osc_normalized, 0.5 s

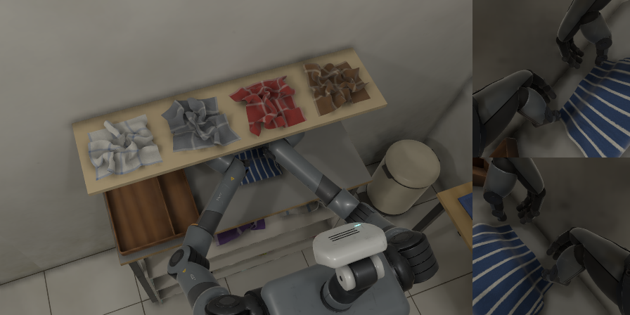R 691 -114 46, 4 2 -100, 94 33 5, 32, tips 16 23 124, 26 71 125, 6 71 125, -15 71 121. L 689 16 50, 7 -3 -100, -93 35 -8, 26, tips 17 -25 123, 25 -67 124, 6 -68 124, -14 -68 121. Base. Camera -73 291 1501, 44 -19 -88, -34 -94 3

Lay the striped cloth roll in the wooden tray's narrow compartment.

[-0.135, 0.073, 0.012, -0.013, 0.015, -0.095, 0.11, -0.001, -0.041, 0.000, 0.007, 0.039, 0.000, 0.000, 0.045, 0.000, -0.006, 0.045, 0.001, -0.280, 0.229, 0.037, -0.060, -0.140, -0.030, 0.46, 0.000, 0.000, 0.000, 0.000, 0.000, 0.000, 0.000, 0.000, 0.000, 0.000, 0.000, 0.000, 0.000, 0.000, 0.000]
